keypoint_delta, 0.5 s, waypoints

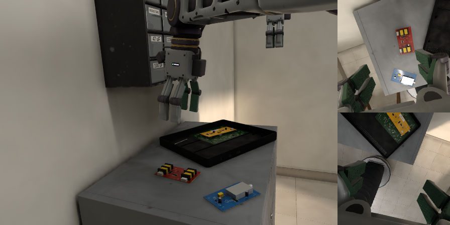R 392 -2 933, 0 100 0, 44 0 90, 112. L 18 135 581, -13 99 8, 47 -1 88, 94. Camera 340, -2 22 97, 100 7 0

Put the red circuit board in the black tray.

R500500500500500499500500499 L531646552442475533433476557
